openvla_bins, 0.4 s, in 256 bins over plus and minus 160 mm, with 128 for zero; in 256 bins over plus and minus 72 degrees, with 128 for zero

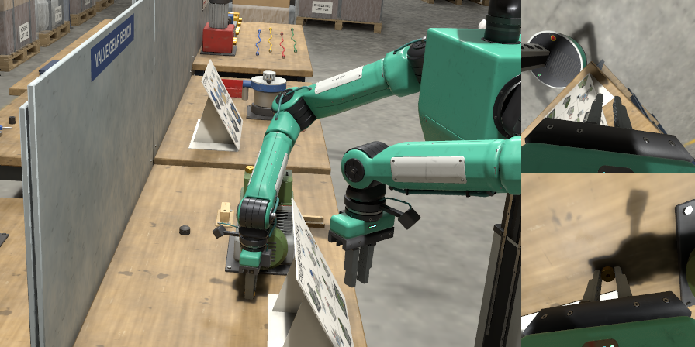R -25 291 1910, -6 94 34, 16 -33 93, 24. L 168 182 1348, -5 94 34, -81 16 -56, 19. Base. Camera 933, 6 -94 -34

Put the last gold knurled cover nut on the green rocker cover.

130 103 120 128 127 128 0 128 128 128 128 128 128 44 128 128 128
